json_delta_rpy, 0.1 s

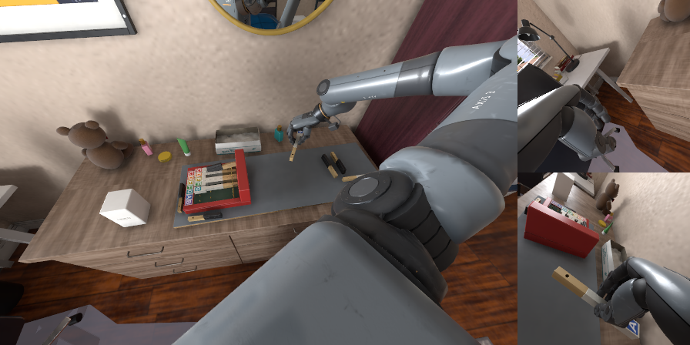R 441 -521 163, 2 0 -100, 83 56 2, 7, tips 16 36 123, 25 60 124, 6 59 124, -14 42 56. L 439 454 175, 1 -1 -100, -90 -43 -1, 23, tips 17 -27 124, 25 -67 125, 6 -67 125, -14 -68 121. Base. Head -38 52. Camera 110 -81 649, 49 -36 -79, -61 -79 -2

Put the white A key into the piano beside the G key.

{"right": {"position": {"x": 3.5, "y": 18.7, "z": 0.4}, "rotation": {"roll": -0.1, "pitch": 0.2, "yaw": 5.7}, "grip": 0.00}, "left": {"position": {"x": 0.6, "y": -0.3, "z": 0.0}}}
